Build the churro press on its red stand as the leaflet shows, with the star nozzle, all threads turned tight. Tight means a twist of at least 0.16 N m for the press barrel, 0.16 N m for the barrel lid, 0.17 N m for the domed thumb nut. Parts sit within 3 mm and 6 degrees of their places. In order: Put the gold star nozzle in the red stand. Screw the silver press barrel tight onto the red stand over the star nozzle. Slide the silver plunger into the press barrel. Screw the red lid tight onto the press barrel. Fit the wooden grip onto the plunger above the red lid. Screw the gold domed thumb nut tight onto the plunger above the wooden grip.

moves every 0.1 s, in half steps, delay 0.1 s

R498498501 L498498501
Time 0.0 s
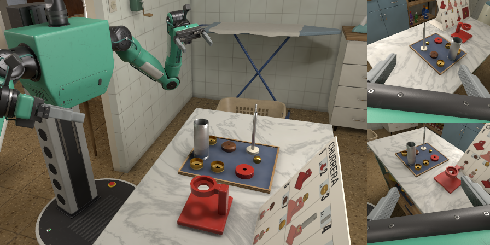C528 R435581414581544539553474419110e349636415 L513580564541538417409511460110e475643648

hold
B502500498
B505500495
B507499493
B508499492
B509499491
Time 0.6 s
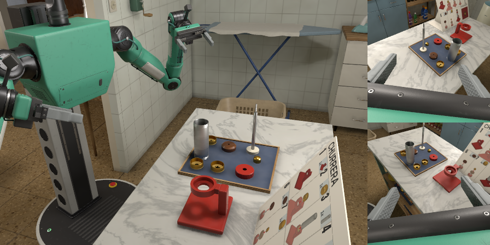C528 R434581411582544538552474419110e348636414 L515580561539538416408511462110e479643644

B510499490
B510499491
B509499491
B507499492
B505500494
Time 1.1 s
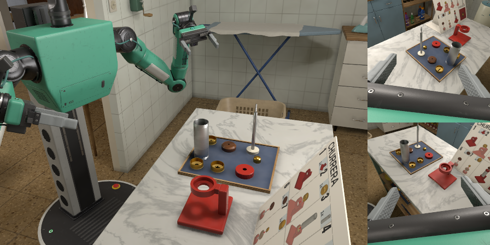C528 R433581406583544535549474417110e347636411 L519580552536538415407511465110e485643637

B503500497
hold
hold
hold
hold
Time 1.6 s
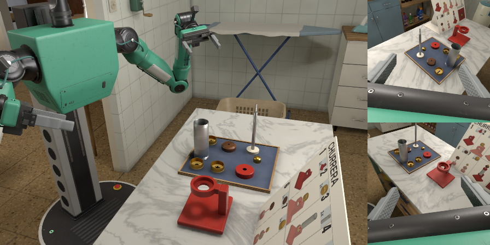C528 R432580405583544534548474416110e347636411 L519580551536538415407511466110e486643636

hold
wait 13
E492501
E471504
E440508
E407513
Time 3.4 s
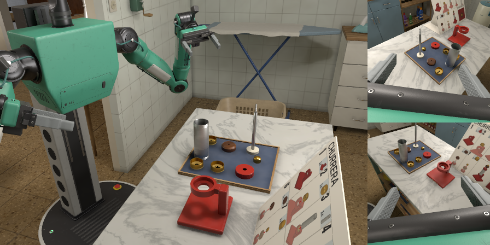C528 R432581405583544534548474416110e347636411 L519580551536538415407511466110e486643636

E379517
E359520
E349521
E351521
E363519
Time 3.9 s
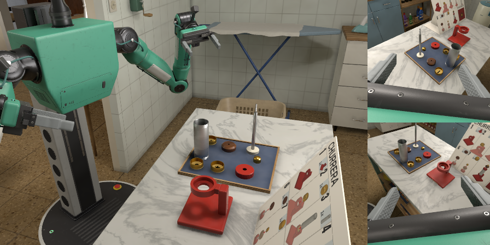C528 R432581405583544534548474416110e347636411 L519580551536538415407511466110e486643636

E386516
E417512
E451507
hold
hold
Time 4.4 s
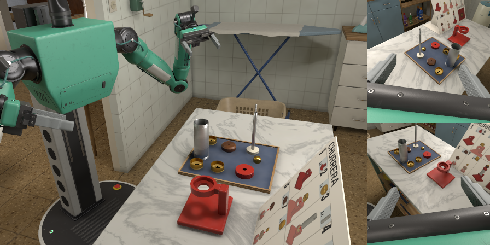C528 R432581405583544534548474416110e347636411 L519580551536538415407511466110e486643636

hold
hold
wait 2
Le498496507
Le490482533
Le484466558
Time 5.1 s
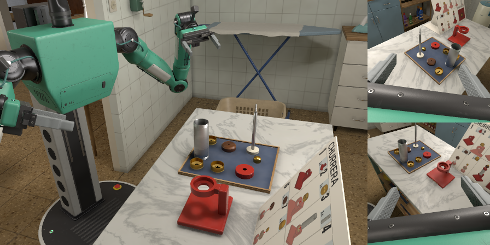C528 R432581405583544534548474416110e347636411 L519580550536538415407511466110e485641639

Le481456568
Le480454566
Le480452560
Le481452555
Le482450551
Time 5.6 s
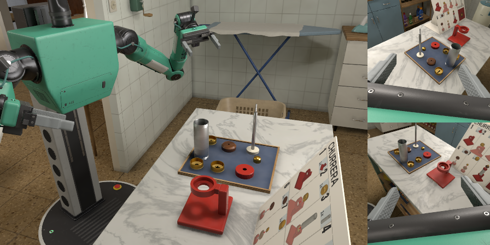C528 R432580405583544534548474416110e347636411 L519580551536538415407511466110e480629656

Le482450546
Le483452542
Le483454537
hold
Le497486510
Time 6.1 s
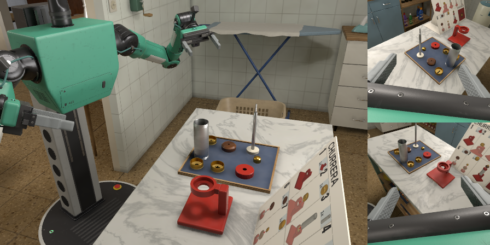C528 R432580405583544534548474416110e347636411 L519580551536538415407511466110e476618666

hold
hold
hold
B505503493
B515509477
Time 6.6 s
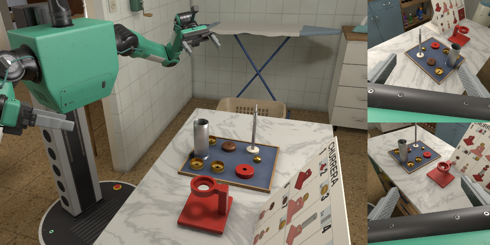C528 R432580404583544534548474416110e347636411 L519580550535538414406511466110e477617666

B527515460
B533518452
B531517456
B521512469
hold
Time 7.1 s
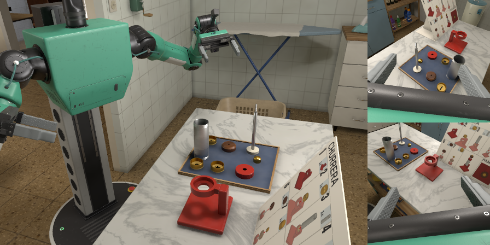C528 R428581394587544521535474410110e343636414 L536581524522538410402510481110e509617646

hold
hold
hold
hold
hold
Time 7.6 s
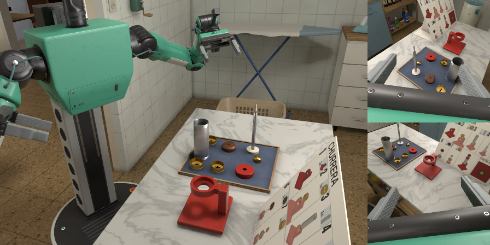C528 R426581394587544521535474410110e342636414 L534580525522538410402511481110e509617646

hold
hold
hold
hold
E503500
E518499
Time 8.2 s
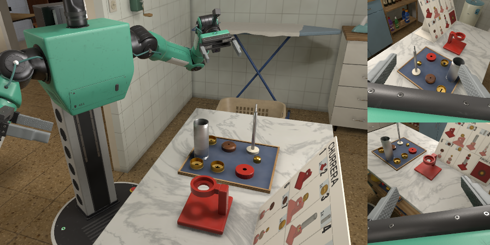C528 R426581394587544521535474410110e342636414 L534580525522538410402511481110e509617646

E543497
E573495
E603494
E629492
E648491
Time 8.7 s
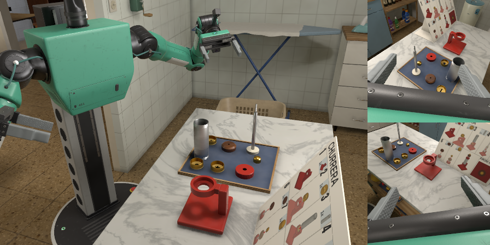C528 R426581394587544521535474410110e342636414 L534580525522538410402511481110e509617646

E660490
E662490
E656491
E641492
E619493
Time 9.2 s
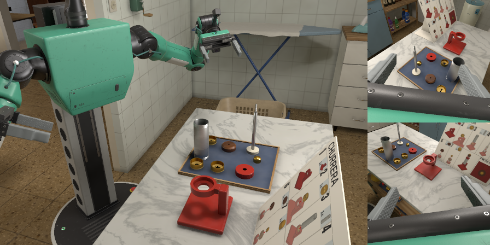C528 R426580394587544521535474410110e342636414 L534580525522538410402511481110e509617646

E590494
E557496
hold
hold
hold
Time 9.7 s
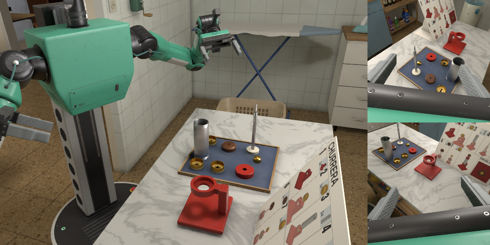C528 R426580394587544521535474410110e342636414 L534580525522538410402511481110e509617646

hold
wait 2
R520510517
R544524531
R565536545501500502500
R573542552504500503500e539528518
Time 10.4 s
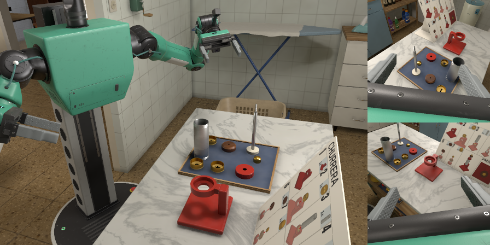C528 R433584398587544521535474410110e346640416 L534580525522538410402511481110e509617646

R576544555505500504500e546530519
R579544556505498504494
R577544556505498504500
R576546555506500506493
R575546553506500506500
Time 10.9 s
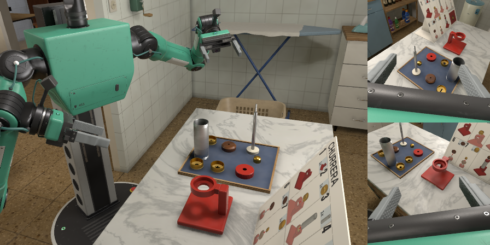C528 R452595412585546523536479409104e356645420 L535580525522538410402511481110e509617646

R576544555507498505492
R576546555507498505500
R577546552506500506493e557520531
R575546553506500506500
R575544553506500506492
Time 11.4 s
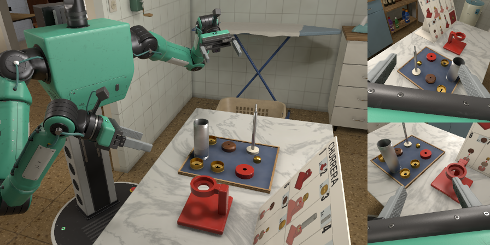C528 R474609426582550527538486409082e369651426 L535580525522538410402511481110e509617646

R575546553506500506500
R575548553506500506494
R574548551506500506500
R572548550506500506500
R573548552506500506500
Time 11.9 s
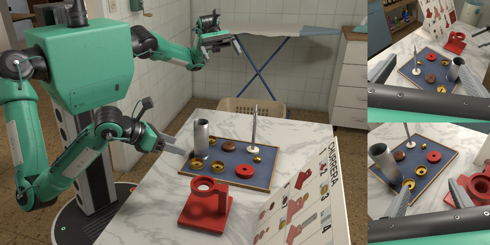C528 R498624442578554530539495408068e387655437 L535580525522538410402511481110e509617646

R574550551505500504500
R574552549504500503500
R567556546504500503500
R554550537
R538540525
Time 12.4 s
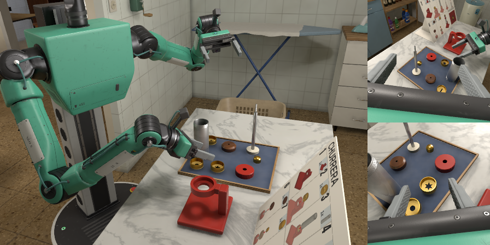C528 R518639455576556533540500408068e398657448 L535580525522538410402511481110e509617646

R517522511500500500500
R504508503
hold
hold
hold
hold
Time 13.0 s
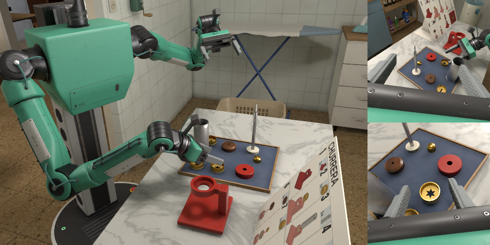C528 R522643458576556533540500408068e399657450 L535580525522538410402511481110e509617646

R496496500
R495496498
R495496498
hold
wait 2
R503512505e499502498
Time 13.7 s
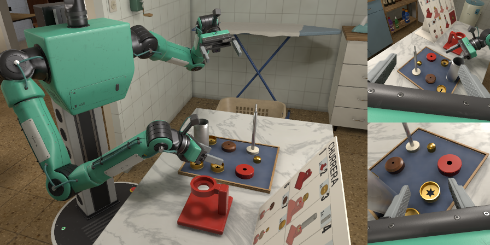C528 R521643458576556533540500408068e399657449 L535580525522538410402511481110e509617646

R507526510
R510532511
R511528508
R510522506
R507516505
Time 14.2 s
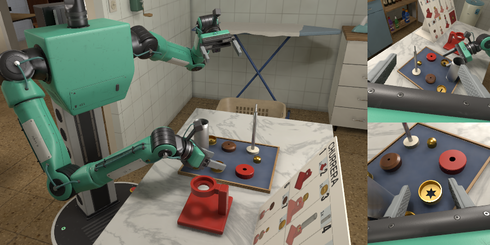C528 R524650460576556533540500408068e399659452 L535580525522538410402511481110e510617646

R502508504
hold
R498498501
R498498501500500500460
R498498501500500500460
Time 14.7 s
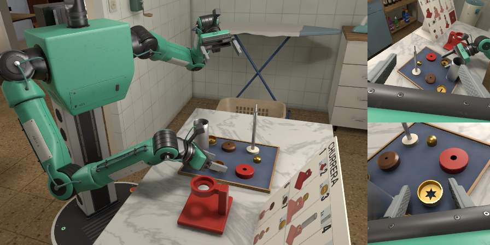C528 R525652460576556533540500408058e399659452 L535580525522538410402511481110e510617646

R497498499500500500460
R497498499500500500490
R497498499500500500490
R497498499500500500490
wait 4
R498474501
R496446497
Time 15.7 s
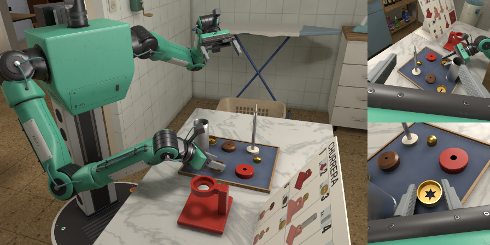C528 R525652460576557533540500408044e399659452 L535580525522538410402511481110e510617646

R487424489
R475418475500502500500e510476468
R462424459500504500500e497478461
R451434446500504500500e487482459
R447446438500504500500e479486459
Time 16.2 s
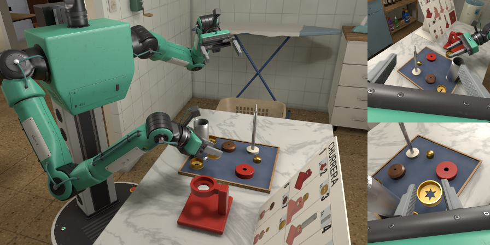C528 R521634455576557532538500408044e402654446 L535580525522538410402511481110e509617646

R443454435500504500500e472488460
R442460433500504500500e468490460
R442464433
R452474444500502500500
R465482460
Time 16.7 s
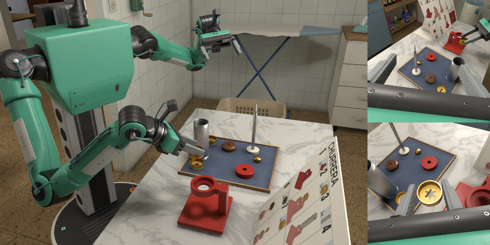C528 R505621435577557529535500406044e392650433 L535580525522538410402511481110e509617646

R480490479
hold
hold
R498498501
R500498496
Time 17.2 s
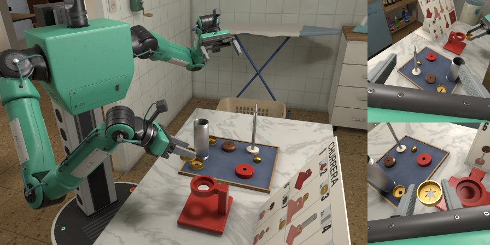C528 R501620431577557529535500406044e391650432 L535580525522538410402511481110e509617646

R510500477
R523502454
R529504439
R529508439
R523510449
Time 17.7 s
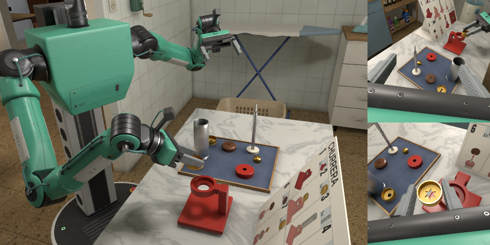C528 R508621420577557529535501406044e395645429 L535580525522538410402511481110e509617646

R517512464499502498500
R510516477
R505520484
R500520491
R498520496
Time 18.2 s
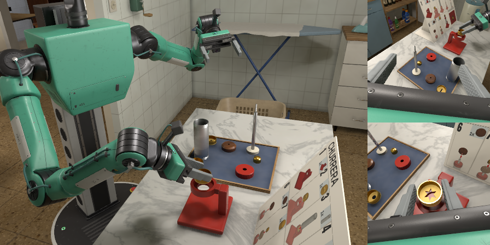C528 R511627413578556528534500406044e396645429 L535580525522538410402511481110e509617646

R498518501
R498516501
R496514502
R496512500
R497506499
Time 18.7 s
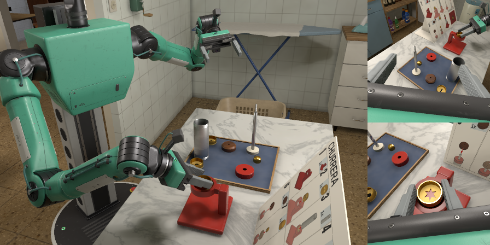C528 R511631413578556528534500406044e394647430 L535580525522538410402511481110e509617646

hold
hold
R498500501500500500518
hold
R496502502
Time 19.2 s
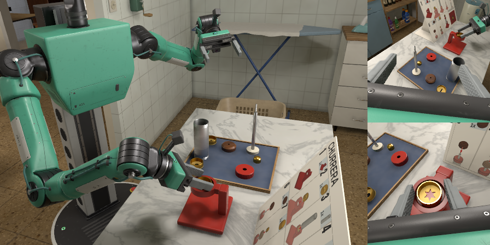C528 R511631413578556528534500406062e395647430 L535580525522538410402511481110e509617646

hold
hold
hold
R485482497
R469460492
R447442485499502498500
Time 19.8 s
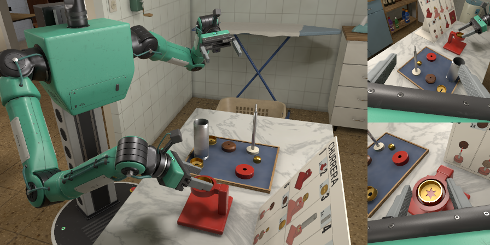C528 R508628412578556528534500406062e393646429 L535580525522538410402511481110e509617646

R430438483499506498500e461492473
R418442482501508497500
R415446481501508497497
R415450481501508497497
R414452482501506497500
